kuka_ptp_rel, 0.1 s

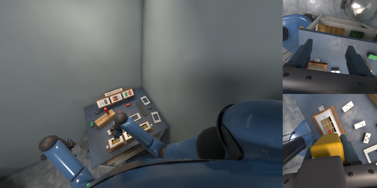R joints -41 4 112 14 -103 -39, 359 96 215, 2 33 -94, 100 -9 -1, 46. L joints 35 -4 116 0 -112 -115, 339 399 176, 0 0 -100, 99 17 0, 72. Torso joints 831. Base. Camera 100 -23 932, 61 -18 -78, -28 -96 0

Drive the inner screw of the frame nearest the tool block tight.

R: PTP_REL {A1 0.05, A2 -0.08, A3 0.08, A4 0.02, A5 0.00, A6 -0.04}
R: GRIP(36.3)
